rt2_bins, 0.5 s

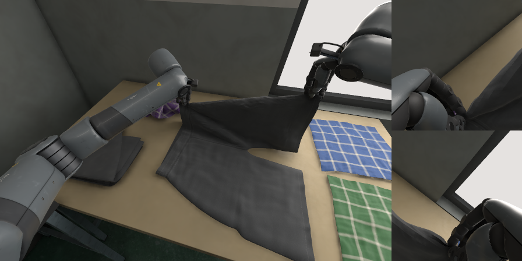R 608 -296 995, -1 -1 -100, 98 -19 0, 0, tips 17 43 121, 25 59 125, 6 57 124, -13 52 121. L 697 101 871, 0 0 -100, -98 18 0, 0, tips 17 -44 121, 24 -58 125, 6 -56 124, -13 -51 121. Base. Head 5 45. Camera 133 7 1285, 70 6 -71, 9 -100 0

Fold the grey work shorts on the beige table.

0 131 128 127 128 129 128 255 128 128 128 128 128 128 128 128 128 128 128 128 131 128 127 128 129 128 255 128 128 128 128 128 128 128 128 128 128 128 128 56 128 128 128 128
